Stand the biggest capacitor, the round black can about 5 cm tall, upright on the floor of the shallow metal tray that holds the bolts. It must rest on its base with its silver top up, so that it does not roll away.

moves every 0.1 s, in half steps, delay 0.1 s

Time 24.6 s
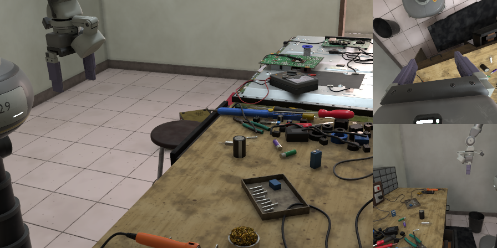C523 R427595541500600500559500580094e391462562

hold
R500502500
R500512500e500512500
R500526500e500526500
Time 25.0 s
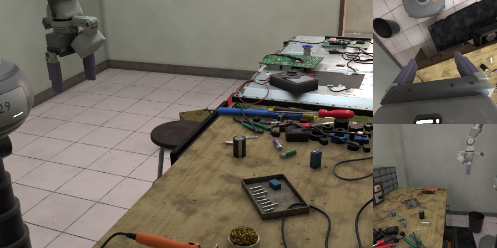C523 R427595541500600500559500580094e392462562

R500542500e500542500
R498556500e502554498
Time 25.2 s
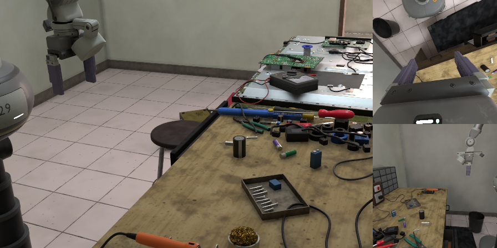C523 R427597541500600500559500580094e392464562

R498568500e508562494
R500568500e508564496
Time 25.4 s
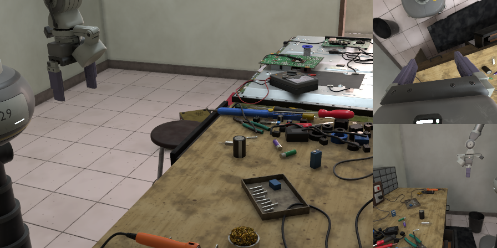C523 R427602541500600500559500580094e392468562

R500564500e504562498
R500558500e500560500
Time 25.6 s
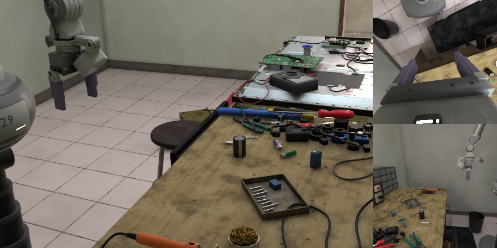C523 R427607541500600500560500580094e393473561

R500556500e498558500
R500558500e500558500
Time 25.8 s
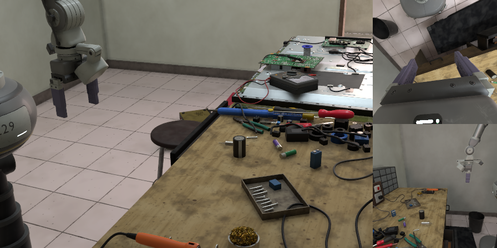C523 R427612541500600500560500580094e393477561

R500558500e500558500
R500558502e500558500
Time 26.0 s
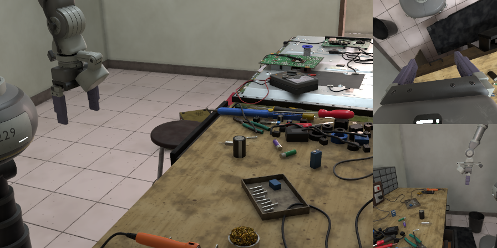C523 R427616541500600500559500580094e393482561

R500556502e500558500
R500556500e498556502
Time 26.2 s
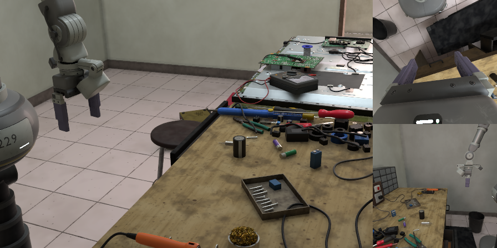C523 R427621541500600500559500580094e393486561

R500558500e500558500
R500556500e498558502
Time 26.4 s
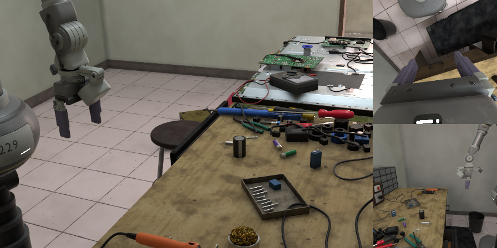C523 R427625541500600500559500580094e393491561

R500558500e500558500
R500554500e496556502
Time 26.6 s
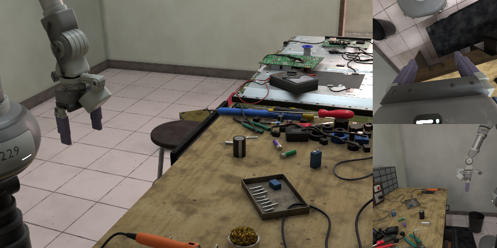C523 R427630541500600500559500580094e393495561

R500546500e490552505
R498532500e488538505
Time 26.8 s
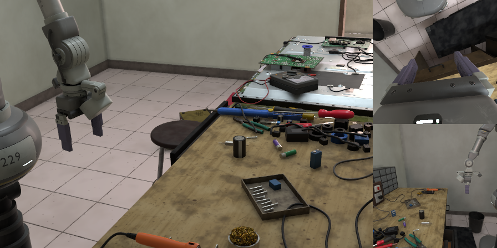C523 R427634541500600500559500580094e393500561

hold
hold
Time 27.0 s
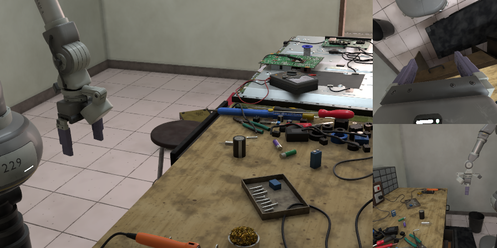C523 R427637541500600500559500580094e392504562

R500502500
hold
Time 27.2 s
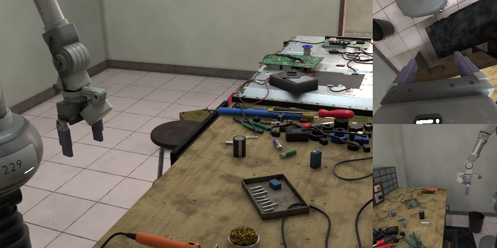C523 R427637541500600500559500580094e391505562

hold
R520502505498496494472
R541502510497492488500
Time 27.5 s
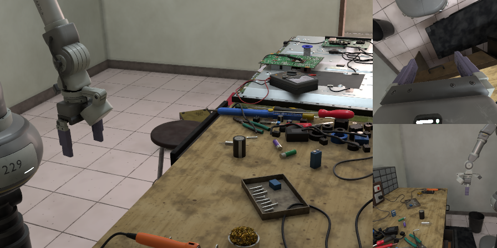C523 R427637541500600500559500580094e391505562

R579504519491486479500
R609506527490480471500
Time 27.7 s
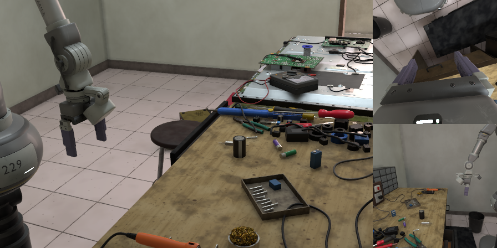C523 R431637542503600499558499582094e392505562

R630506532486476465500
R640506534486476461500
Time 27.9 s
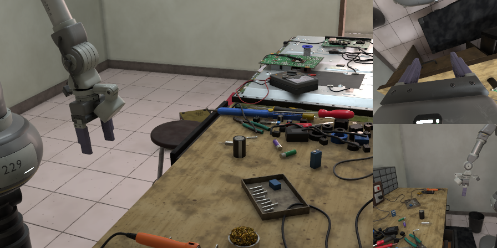C523 R439638544511599497553497585066e394506563

R644504537486474459500
R644504539486474459500
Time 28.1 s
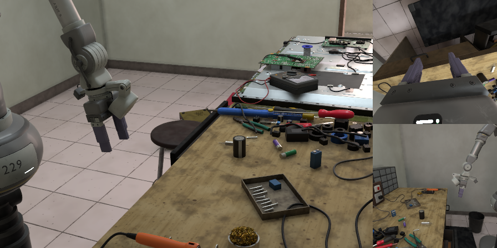C523 R450638547521598494547496588066e397507564

R646504539484474459500
R646502539485474457500
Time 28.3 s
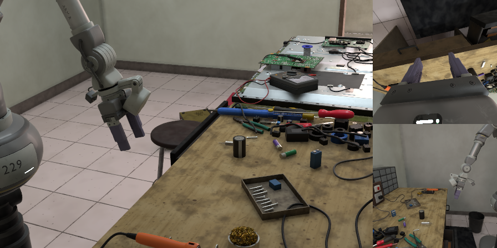C523 R461639549531595492540494591066e400510565

R646502541485474457500
R646500541487472457500
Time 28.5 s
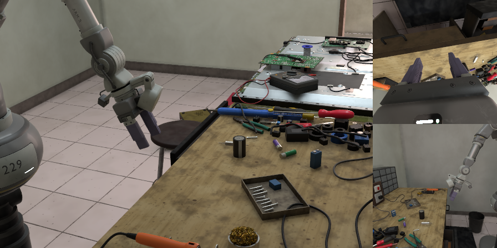C523 R472639553542590491533494594066e405512566

R644500541486472459500
R644500541486472459500
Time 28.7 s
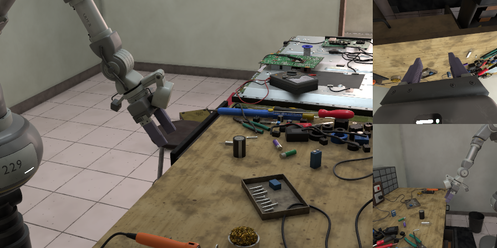C523 R483639556552585491525494597066e409516567

R644500541484474459500
R642500541484474459500
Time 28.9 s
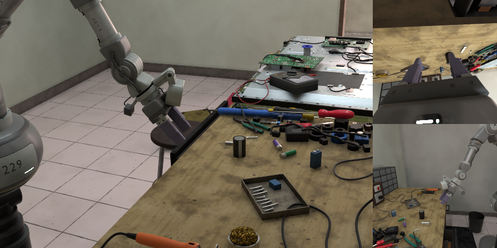C523 R494639559561579493518496598066e413520567

R634500538488480467500
R620502535491486475500
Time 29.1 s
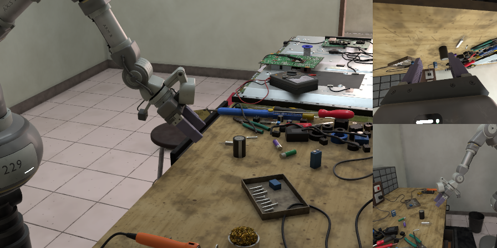C523 R505640562569572494511498599066e418525568

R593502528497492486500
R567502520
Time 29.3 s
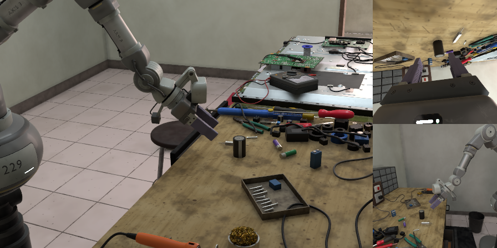C523 R515640565574568495507500600066e422530569

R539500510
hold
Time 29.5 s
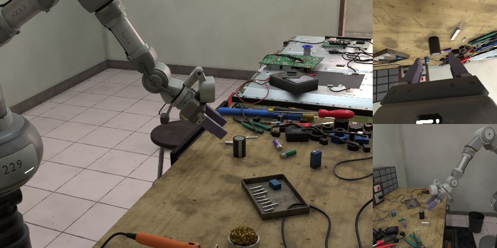C523 R520640566575566496506500600066e425533571

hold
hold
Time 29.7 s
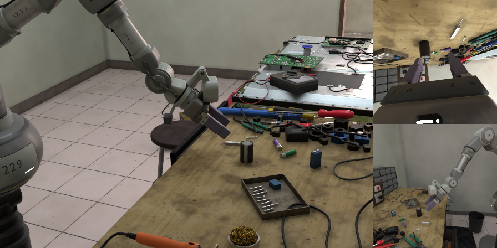C523 R521640567575566496506500600066e425534571

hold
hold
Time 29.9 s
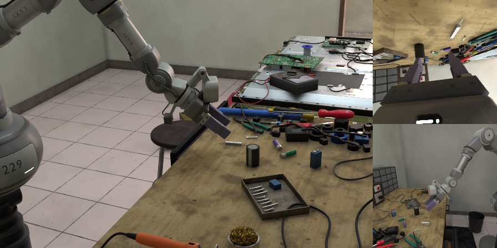C523 R521640567575566496506500600066e425534571

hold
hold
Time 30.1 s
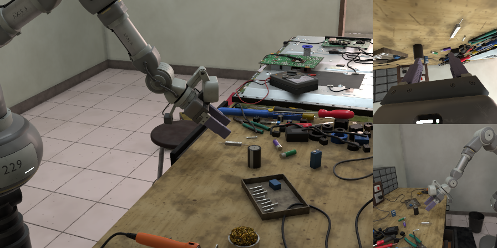C523 R521640567575566496506500600066e425534571

R500498496
R509498483500502500500
R520498461500506500500
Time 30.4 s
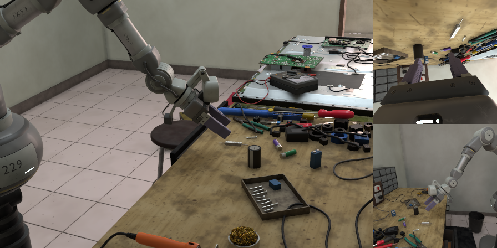C523 R521640567575566496506500600066e426534571

R532500436500510500500
R541500418500514500500
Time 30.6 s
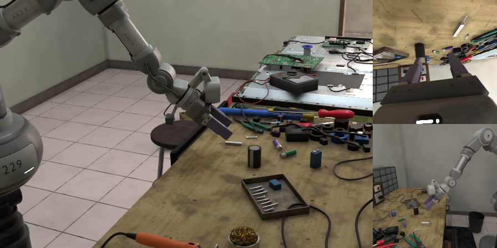C523 R523640564575566495507500600066e426535570

R539498422500512500500
R532498438500510500500
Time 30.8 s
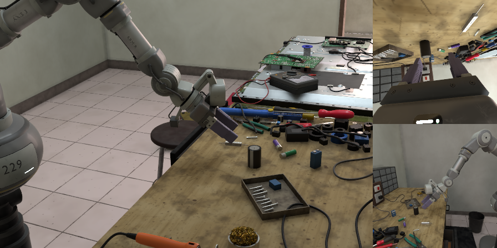C523 R526640557575566492511500599066e427537568

R518498461
hold
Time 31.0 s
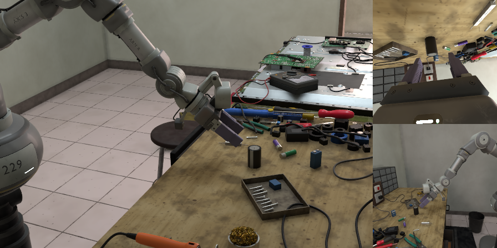C523 R529640552574566490514499599066e428539565

hold
hold
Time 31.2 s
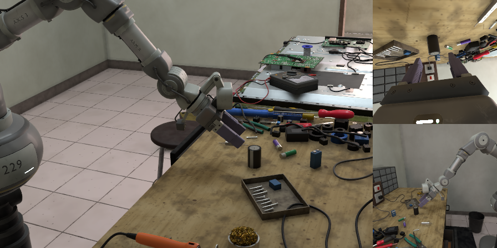C523 R530640551574566490514500599066e428540565

hold
hold
R512516499
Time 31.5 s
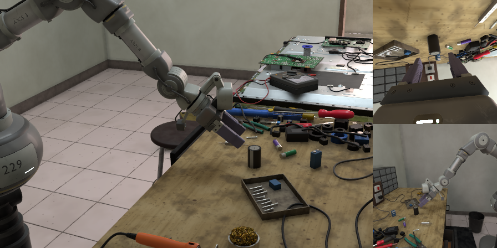C523 R530640551574566489514500599066e428540565

R526534496
R545554493
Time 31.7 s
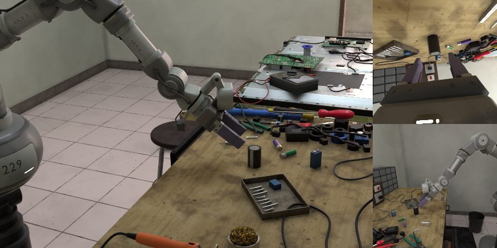C523 R530641551574566489514500599066e428540565

R557562491
R553554491
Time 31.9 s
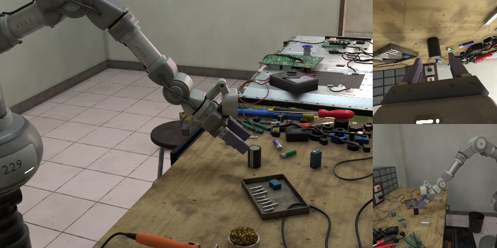C523 R534645550574566489514500599066e431545564

R545542493
R526524496
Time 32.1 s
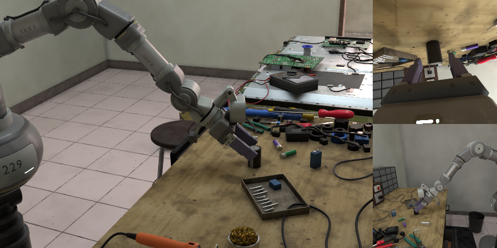C523 R538650550574566489514500599066e433551564

hold
hold
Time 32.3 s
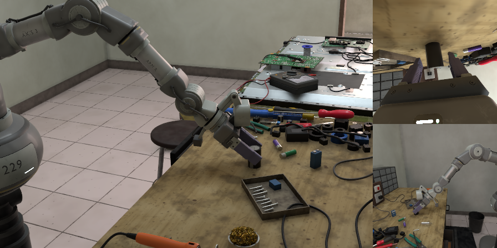C523 R541652549574566489514500599066e435555564

hold
hold
R500500500500500500460
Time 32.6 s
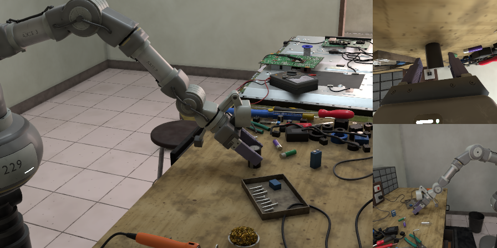C523 R541652549574566489514500599066e435556564

R500500500500500500460
R500500500500500500460
hold
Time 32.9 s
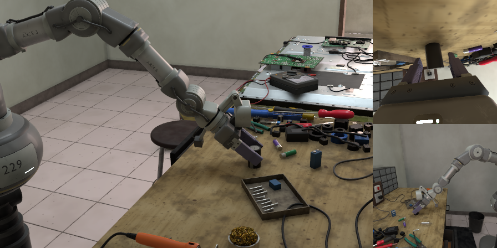C523 R541652549574566489514500599058e435556564

R500498500500500500460
R498498500500500500490
